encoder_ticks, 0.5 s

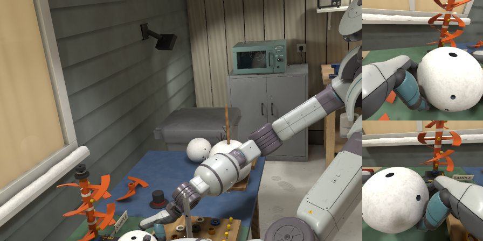R joints 69 2 -79 62 22 -45 96, 807 282 30, 6 54 -84, 99 -16 -3, 72, tips 17 13 153, 29 106 155, 6 104 154. L joints 57 49 -50 60 100 -41 -5, 816 421 32, -2 -54 -84, -100 -1 3, 75, tips 18 -11 153, 29 -108 154, 6 -104 154. Torso joints 536. Base. Camera 237 1311 914, 33 -89 -32, -94 -31 -10
2837,2072,1149,2756,2297,1537,3143,72,17,13,153,29,106,155,6,104,154,2694,2601,1477,2729,3191,1586,1996,75,18,-11,153,29,-108,154,6,-104,154,536,0,0,2048

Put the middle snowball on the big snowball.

2843,2073,1144,2762,2303,1535,3146,73,21,11,154,30,105,154,6,104,154,2695,2604,1477,2738,3191,1584,2001,75,23,-11,153,30,-106,155,6,-107,154,536,0,0,2048
